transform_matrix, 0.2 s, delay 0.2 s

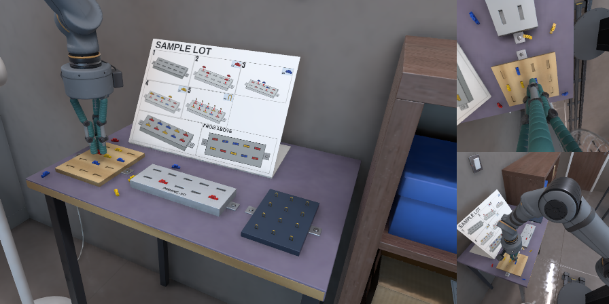R 624 7 54, 0 0 -100, -86 -51 0, 8. Base. Camera 88 -580 441, 81 37 -46, 43 -90 4
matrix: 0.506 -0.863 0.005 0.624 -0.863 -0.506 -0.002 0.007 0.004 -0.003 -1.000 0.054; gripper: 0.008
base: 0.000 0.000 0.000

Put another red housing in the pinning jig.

matrix: 0.507 -0.862 0.006 0.643 -0.862 -0.507 -0.002 -0.097 0.004 -0.004 -1.000 0.053; gripper: 0.007
